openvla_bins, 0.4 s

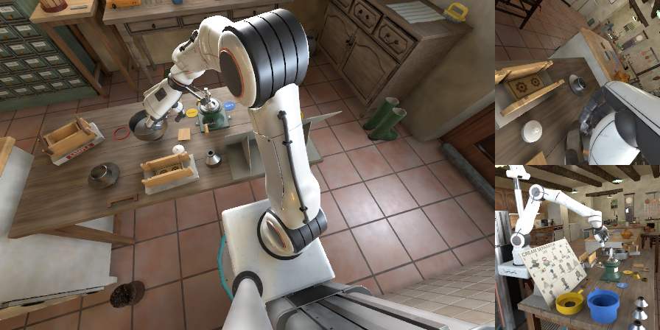R -329 -170 760, -21 28 94, -81 49 -33, 35, tips 22 27 162, 22 105 163, 9 62 106, -14 57 94, -30 55 85. Base. Camera 739, 0 -47 -88

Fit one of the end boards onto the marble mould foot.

126 128 130 128 128 128 66 128 128 128 128 128 128 128 128 128 128 128 128 128 128 128 164 190 128
